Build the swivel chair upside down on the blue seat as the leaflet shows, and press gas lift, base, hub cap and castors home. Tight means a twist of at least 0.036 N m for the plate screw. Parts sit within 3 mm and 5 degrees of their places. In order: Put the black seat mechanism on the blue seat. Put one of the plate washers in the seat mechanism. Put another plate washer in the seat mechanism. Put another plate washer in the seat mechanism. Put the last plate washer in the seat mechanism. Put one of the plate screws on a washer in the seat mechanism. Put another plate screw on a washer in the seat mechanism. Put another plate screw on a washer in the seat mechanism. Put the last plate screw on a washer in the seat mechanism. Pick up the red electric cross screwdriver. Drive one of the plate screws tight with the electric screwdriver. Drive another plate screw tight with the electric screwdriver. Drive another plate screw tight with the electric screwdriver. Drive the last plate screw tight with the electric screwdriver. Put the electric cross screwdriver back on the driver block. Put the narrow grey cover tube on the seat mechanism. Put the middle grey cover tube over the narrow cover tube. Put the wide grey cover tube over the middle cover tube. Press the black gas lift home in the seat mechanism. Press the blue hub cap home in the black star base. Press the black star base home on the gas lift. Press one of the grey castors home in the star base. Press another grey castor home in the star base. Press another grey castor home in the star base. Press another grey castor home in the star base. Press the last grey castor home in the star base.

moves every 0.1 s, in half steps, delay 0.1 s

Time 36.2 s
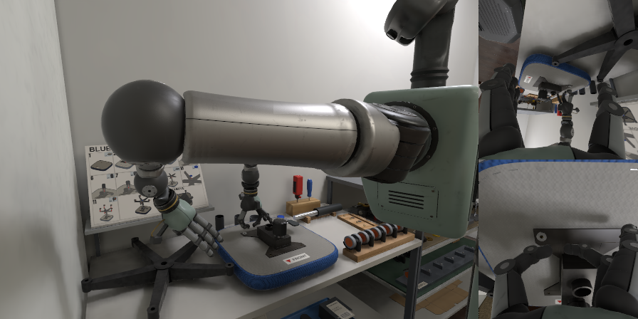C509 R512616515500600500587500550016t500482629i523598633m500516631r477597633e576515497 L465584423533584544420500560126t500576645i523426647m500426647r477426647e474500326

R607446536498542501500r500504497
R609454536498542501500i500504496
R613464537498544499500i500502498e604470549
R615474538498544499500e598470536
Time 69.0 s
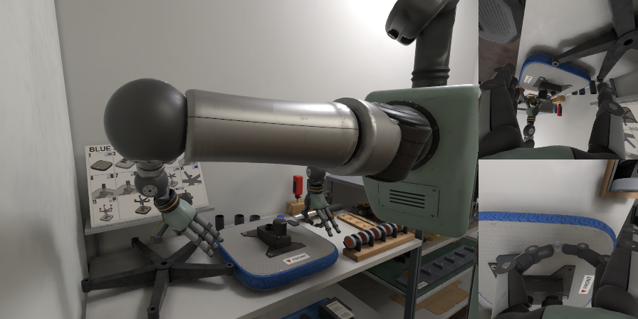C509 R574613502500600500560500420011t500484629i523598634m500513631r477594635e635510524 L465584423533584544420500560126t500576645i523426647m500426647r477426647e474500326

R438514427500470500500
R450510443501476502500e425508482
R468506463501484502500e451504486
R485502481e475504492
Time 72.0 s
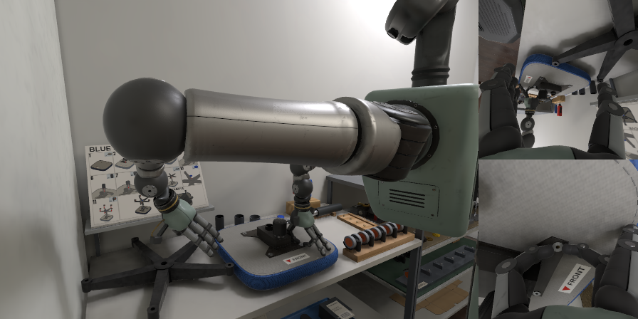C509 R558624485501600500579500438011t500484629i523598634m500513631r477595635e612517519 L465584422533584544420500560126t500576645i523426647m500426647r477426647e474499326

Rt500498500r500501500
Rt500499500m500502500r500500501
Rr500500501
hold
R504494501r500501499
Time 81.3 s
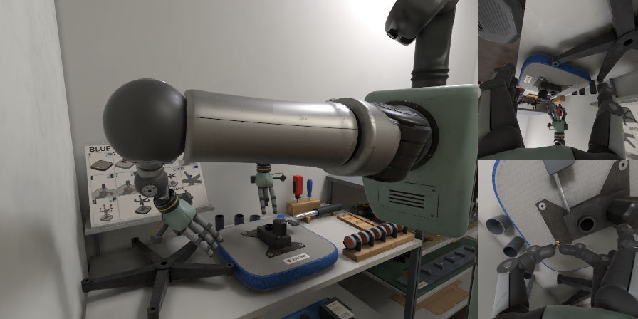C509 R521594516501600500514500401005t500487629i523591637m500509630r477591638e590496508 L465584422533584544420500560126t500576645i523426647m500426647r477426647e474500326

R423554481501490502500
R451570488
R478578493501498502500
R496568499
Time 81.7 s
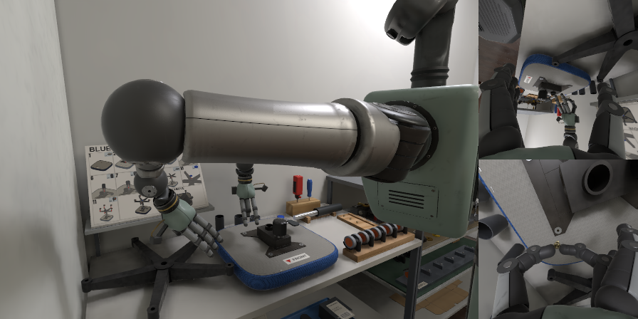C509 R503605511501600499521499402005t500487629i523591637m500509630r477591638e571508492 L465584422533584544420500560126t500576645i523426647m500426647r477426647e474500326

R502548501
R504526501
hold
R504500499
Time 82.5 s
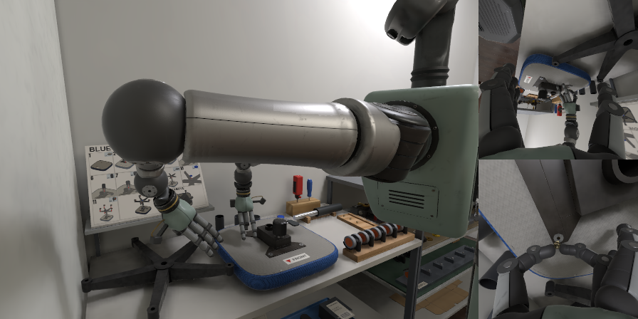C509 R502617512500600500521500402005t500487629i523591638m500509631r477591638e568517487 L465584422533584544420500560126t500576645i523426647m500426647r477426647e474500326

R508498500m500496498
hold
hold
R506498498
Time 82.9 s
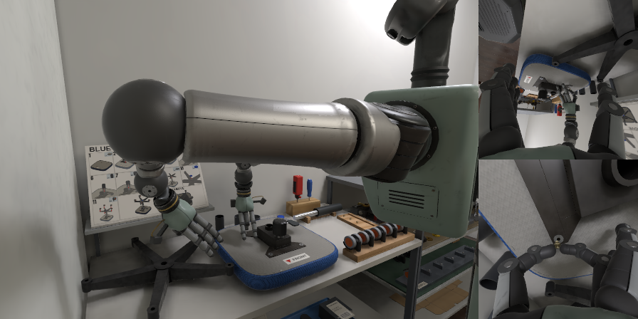C509 R503617512500600500521500402005t500487629i523591638m500510631r477591638e569517488 L465584422533584544420500560126t500576645i523426647m500426647r477426647e474500326

hold
hold
R506502500497500497500
R506504498494500493500
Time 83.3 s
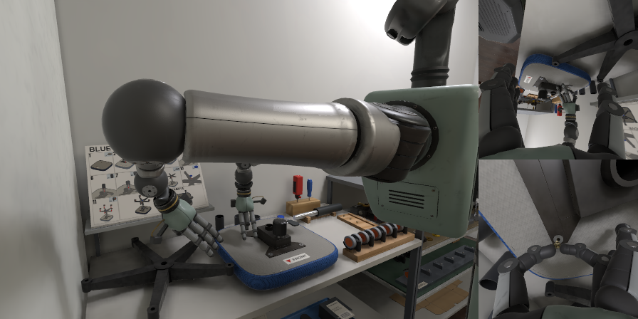C509 R503617512500600499521499402005t500487629i523591638m500510631r477591638e569517488 L465584422533584544420500560126t500576645i523426647m500426647r477426647e474500326

R503506495494500493500
R500504494495500495500
R501502496
R505502497
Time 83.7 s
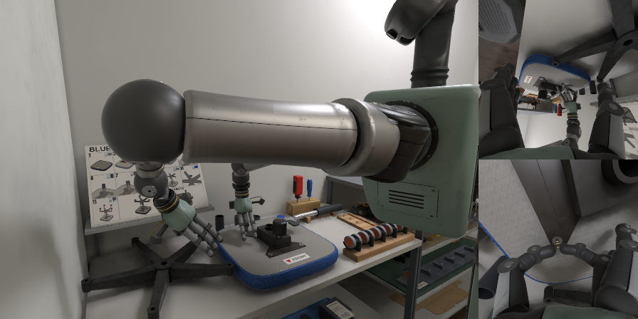C509 R502619511505600495521494402005t500487629i523591638m500510631r477591638e564523478 L465584422533584544420500560126t500576645i523426647m500426647r477426647e474500326

R506504498500500500500
R506506498
R506506498
R506506498
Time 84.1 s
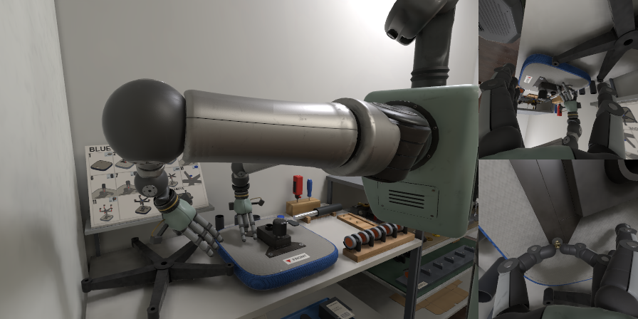C509 R502620511505600495521494402005t500487629i523591638m500510631r477591638e563525476 L465584422533584544420500560126t500576645i523426647m500426647r477426647e474499326

R508504498e501502502
R508502498e502496506
Re501498504
hold
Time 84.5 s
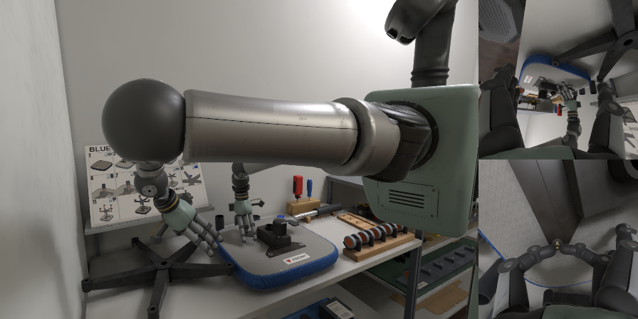C509 R502621511505600495521494402004t500487629i523591638m500509631r477591638e563525477 L465584422533584544420500560126t500576645i523426647m500426647r477426647e474499326

hold
Rt500501499m500498499r500503498
Rt500501500m500499500r500501500
Rt500499500m500501500
hold
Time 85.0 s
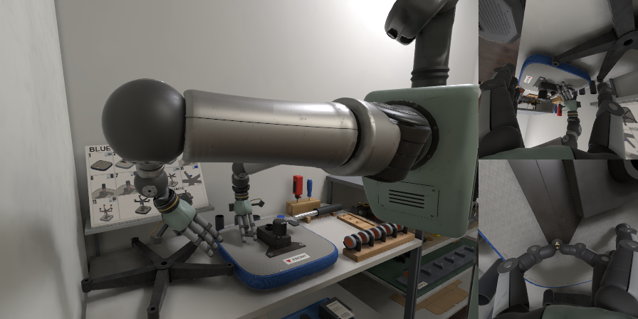C509 R502621511505600495521494402005t500487629i523591638m500509631r477592638e564524477 L465584422533584544420500560126t500576645i523426647m500426647r477426647e474499326

Rt500498500m500502500r500499501
Rt500498500m500502500r500498502
Rt500495500m500505500r500498501
Ri500505496m500505500r500505496
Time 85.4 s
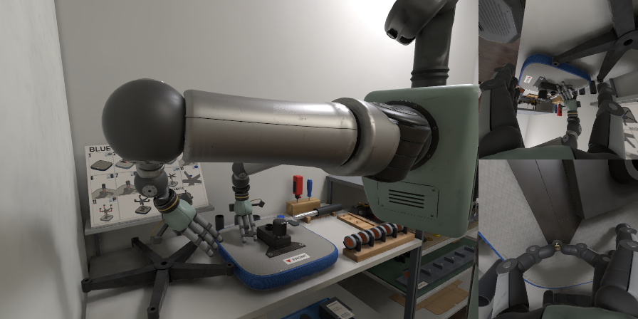C509 R503622511505600495521494402008t500485629i523591638m500511631r477591639e564525477 L465584422533584544420500560126t500576645i523426647m500426647r477426647e474499326

Rt500498500i500509494r500509493
Ri500509493r500510492
R506494498i500507495r500507494
R506490498i500503497r500505496
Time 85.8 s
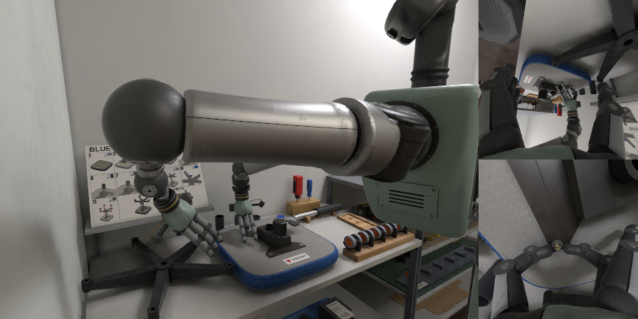C509 R503622511505600495521494402015t500482629i523599632m500516631r477599633e564525478 L465584422533584544420500560126t500576645i523426647m500426647r477426647e474499326

R506478498i500504496
R508456500
R520440505500504500500i500503498
R541428514500508500500
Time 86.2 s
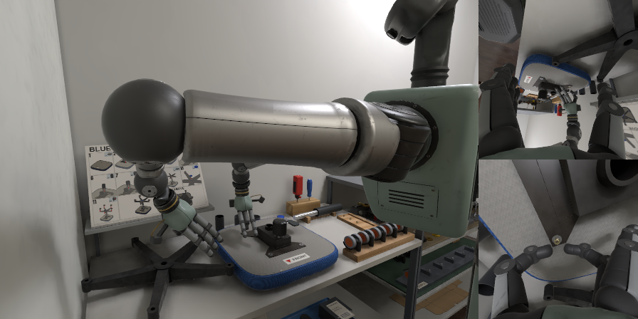C509 R503615512505600495521494402016t500483629i523599632m500516631r477603629e564520480 L465584422533584544420500560126t500576645i523426647m500426647r477426647e474499326

R563424521500512500500i500504497
R585430532500514500500i500502498e586426593
R598442536499518498500
R606452541502520499500
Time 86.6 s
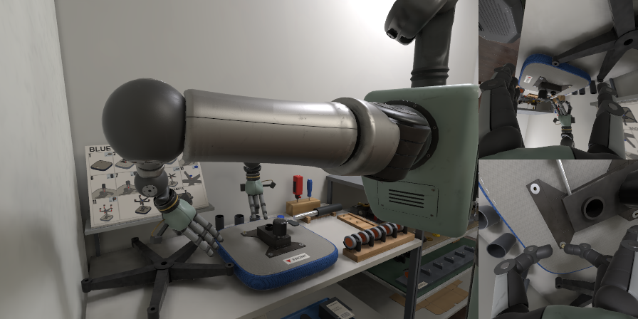C509 R517600518504600496511495401016t500483629i523602630m500516631r477602629e579503500 L465584423533584544420500560126t500576645i523426647m500426647r477426647e474499326

R608462542502520499500i500503498
R611472543500520500500
R613480545500520500500i500502498
R613488545501520498500
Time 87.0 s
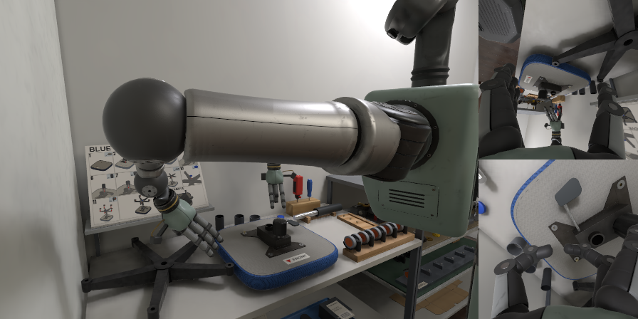C509 R541593527503600496496496400016t500483629i523602629m500516631r477602629e604495515 L465584422533584544420500560126t500576645i523426647m500426647r477426647e474499326

R615492546501520498500
R613496545500520500500e598494518
R614498547502520499500
R611504545502520499500
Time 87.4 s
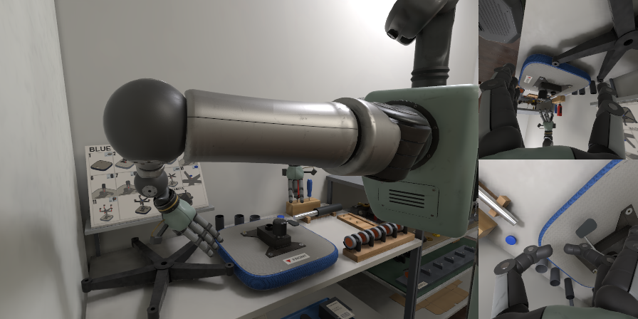C509 R566591538503600497480497402016t500483629i523603629m500516631r477602629e628494522 L465584423533584544420500560126t500576645i523426647m500426647r477426647e474500326

R611514545502520499500
R611524545502520499500
R611528545502522501500
R611530543502522501500e574516489
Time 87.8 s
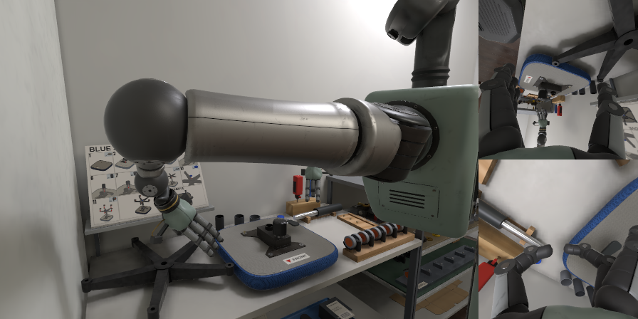C509 R590595548502600498465499406016t500483629i523603629m500516631r477602629e649497523 L465584423533584544420500560126t500576645i523426647m500426647r477426647e474500326

R608532542502520499500
R606536542502520499500
R602542542502520501500
R599552540502520501500
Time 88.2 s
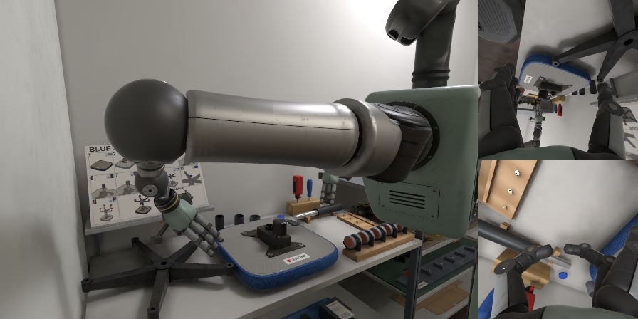C509 R613603558501600499450499413016t500483629i523603629m500516631r477602629e665501520 L465584423533584544420500560126t500576645i523426647m500426647r477426647e474500326

R595558539502520501500
R593564538502520499500
R585566533502518499500e511540495
R569562527502514501500
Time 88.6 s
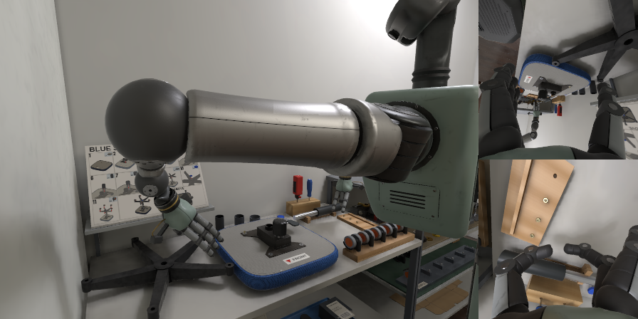C509 R634617568501600499438500422016t500483629i523603629m500516631r477602629e673508517 L465584423533584544420500560126t500576645i523426647m500426647r477426647e474500326

R552554517502512501500
R525536510
R511522503
hold
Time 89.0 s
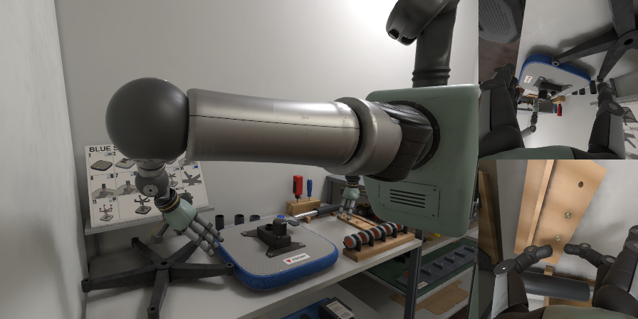C509 R644628572500600500433500426016t500483629i523603629m500516631r477602629e674514517 L465584423533584544420500560126t500576645i523426647m500426647r477426647e474499326

hold
hold
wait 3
R497498497
R495500497500502500500
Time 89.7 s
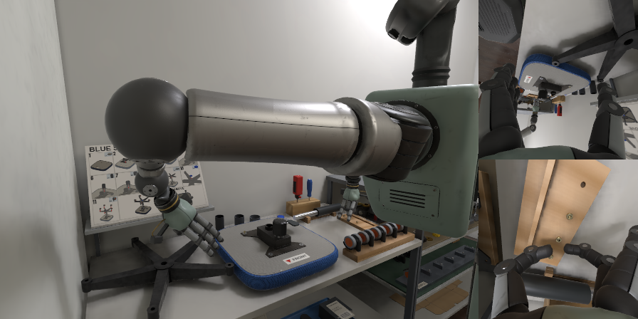C509 R644628572500600500433500426016t500483629i523603629m500516631r477602629e674514517 L465584423533584544420500560126t500576645i523426647m500426647r477426647e474499326

hold
R499498498500500500500
hold
hold
R500502500
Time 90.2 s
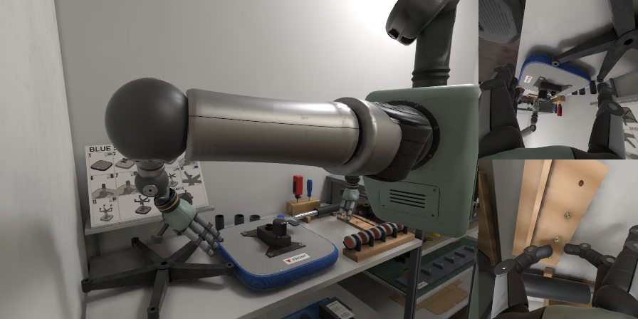C509 R643629571500600500432500426016t500483629i523603629m500516631r477602629e673515517 L465584423533584544420500560126t500576645i523426647m500426647r477426647e474499326

R501508502
R502512499
R502512499
R500512500
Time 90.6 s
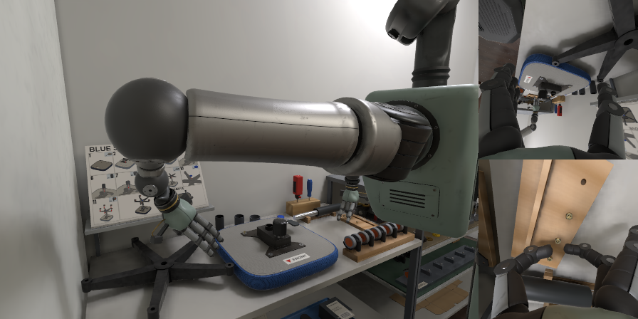C509 R643631572500600500432500426016t500483629i523603629m500516631r477602629e672515517 L465584423533584544420500560126t500576645i523426647m500426647r477426647e474499326

R499512498
R501512498
R502508499
hold
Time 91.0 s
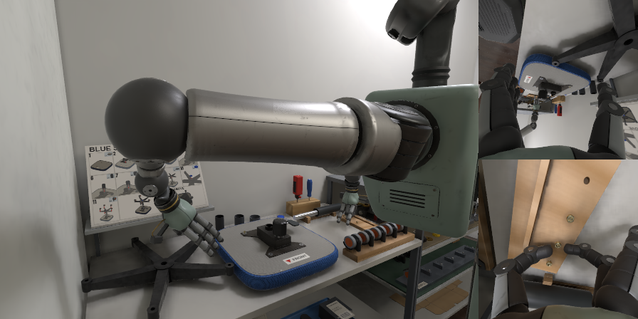C509 R643634572500600500432500426016t500483629i523603629m500516631r477602629e671517518 L465584423533584544420500560126t500576645i523426647m500426647r477426647e474499326

hold
R499498498
hold
Rt500502500m500498500
Rt500505500m500495500
Rm500495500
Rt500504500m500495500
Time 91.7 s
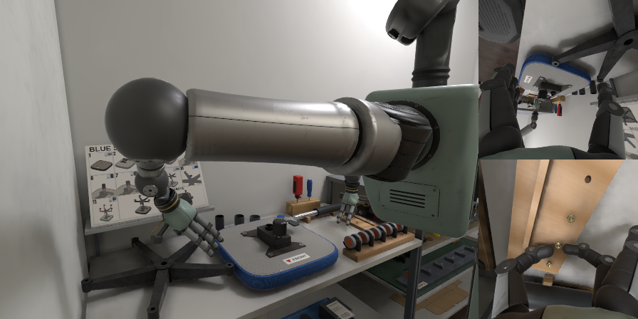C509 R643634572500600500432500426010t500485629i523603629m500513631r477602629e670517518 L465584423533584544420500560126t500576645i523426647m500426647r477426647e474499326

Rt500504500m500495500
Rm500495500
Rt500499499m500499499
Rt500500498i500496503m500497497r500498501
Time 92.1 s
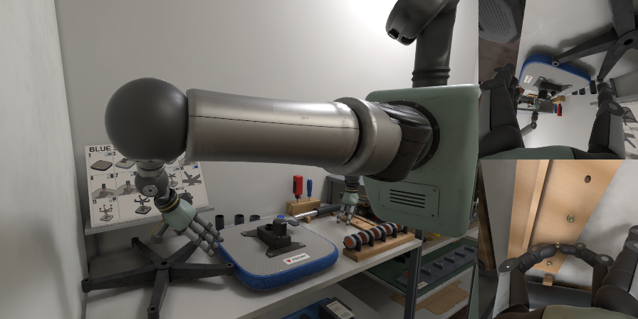C509 R643634572500600500432500426004t500488630i523603629m500510632r477602629e670517518 L465584423533584544420500560126t500576645i523426647m500426647r477426647e474499326

Ri500494505r500496503
Rt500503499i500494505m500496499r500496504
Rt500503499i500495504r500494505
Ri500494504r500494505
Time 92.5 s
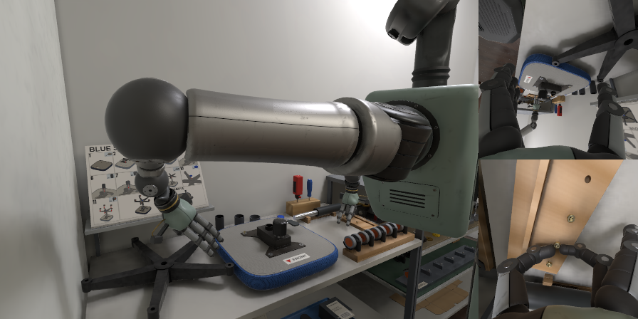C509 R643634572500600500432500426004t500487629i523597634m500509631r477599633e670517518 L465584423533584544420500560126t500576645i523426647m500426647r477426647e474499326

Ri500495504m500496498
hold
R501496498
R501492498
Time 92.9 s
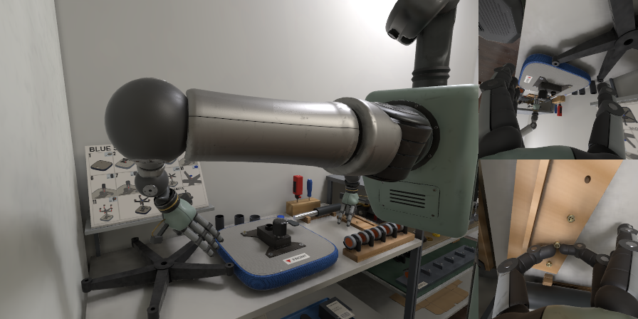C509 R643634572500600500432500426004t500487629i523592637m500509631r477593637e670517518 L465584423533584544420500560126t500576645i523426647m500426647r477426647e474499326

R499488498
R495482497
R481470492500502500500
R465460484500506500500
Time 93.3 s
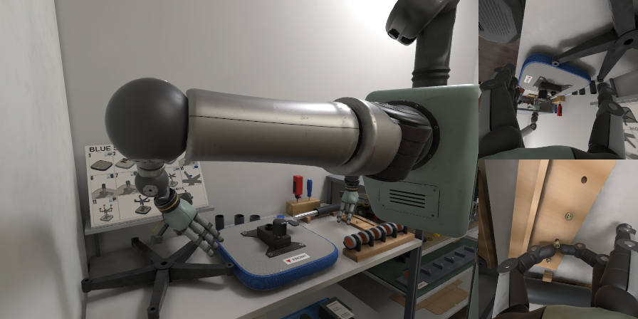C509 R642631571500600500432500427004t500487629i523592638m500509631r477593637e671516518 L465584423533584544420500560126t500576645i523426647m500426647r477426647e474499326

R442450476500510500500
R423442468500512500500
R410442464500512500500
R403446459500514500500e467480515
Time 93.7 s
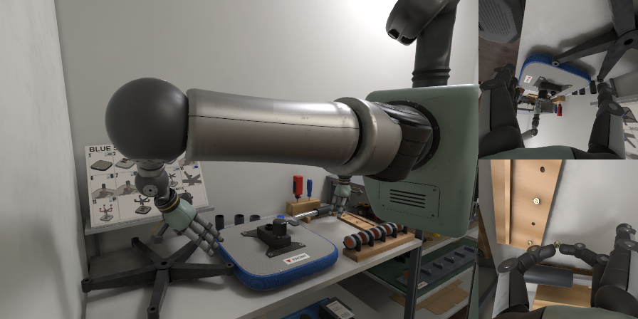C509 R628620566500600500427500432004t500487629i523592638m500509631r477593637e672513517 L465584423533584544420500560126t500576645i523426647m500426647r477426647e474499326

R396454457500516500500e454480520
R396460457500514500500
R394466458498514499500
R392470458498514501500
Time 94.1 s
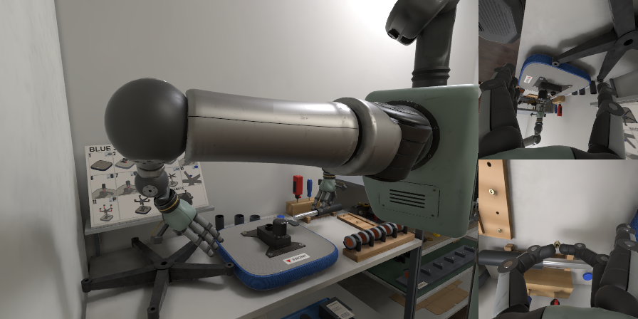C509 R605611557500600501420500440004t500487629i523592638m500509631r477593637e664509520 L465584423533584544420500560126t500576645i523426647m500426647r477426647e474500326

R389478457500514500500
R391484454500516500500
R391492454500516500500e407498510
R391500454500514500500e400500504
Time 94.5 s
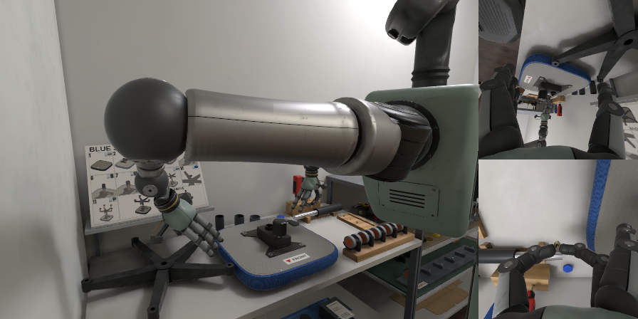C509 R581607547500600500413500450004t500487629i523592638m500509631r477593637e647508524 L465584423533584544420500560126t500576645i523426647m500426647r477426647e474499326

R389506457501514502500e398504498
R389512455499514502500e392500491
R393520456500514500500e388508482
R398528458502514499500e390522475
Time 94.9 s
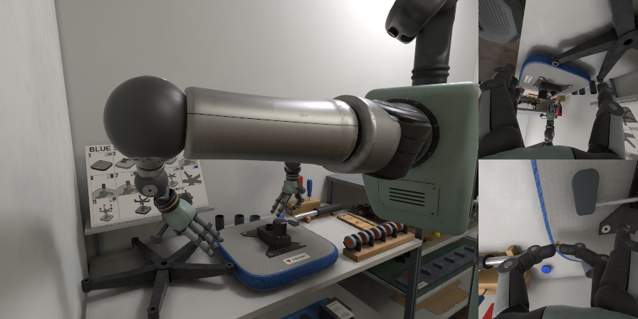C509 R556609537500600500408500460004t500487629i523592638m500509631r477593637e625508523 L465584423533584544420500560126t500576645i523426647m500426647r477426647e474499326

R407530462501512502500e404526472
R422530469501512502500
R449524478
R470512487501504502500
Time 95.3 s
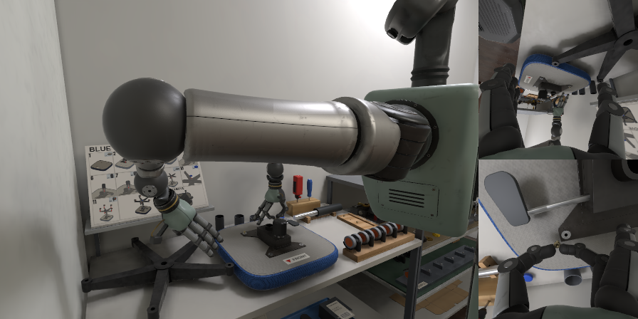C509 R537616529501600500405501469004t500487629i523592638m500509631r477593637e604513517 L465584422533584544420500560126t500576645i523426647m500426647r477426647e474499326

R488504493
hold
hold
hold
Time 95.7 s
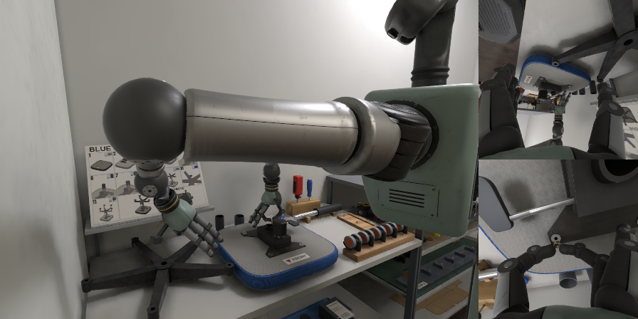C509 R534617528500600500405500470004t500487629i523592638m500509631r477593637e600515515 L465584422533584544420500560126t500576645i523426647m500426647r477426647e474499326

hold
hold
R505498503
hold
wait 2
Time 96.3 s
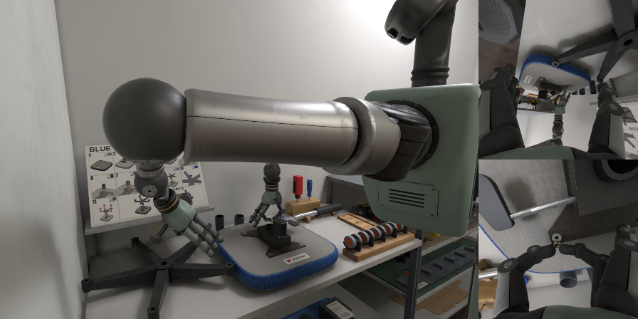C509 R534617529500600500405500470004t500487629i523592638m500509631r477593637e600515515 L465584422533584544420500560126t500576645i523426647m500426647r477426647e474499326

R504502499495500497500
R504506501489500497500
R505508503486500495500
R505508503486500495500
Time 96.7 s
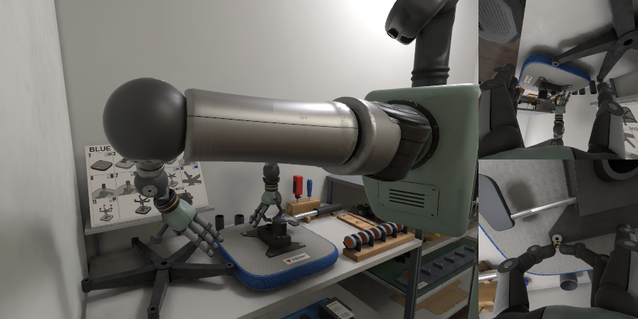C509 R534618529501600496405500470004t500487629i523592638m500509631r477593637e599516514 L465584422533584544420500560126t500576645i523426647m500426647r477426647e474499326

R502508499489500499500
R504506499496500499500
R504504499
R504504499
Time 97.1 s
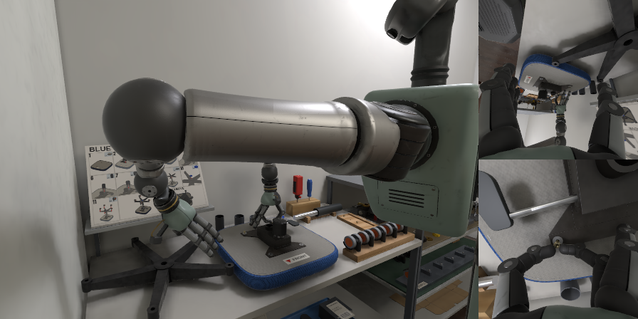C509 R535620529504599489405500470004t500487629i523592638m500509631r477593637e595518512 L465584422533584544420500560126t500576645i523426647m500426647r477426647e474499326

R504508499
R502508499
R502506499
hold
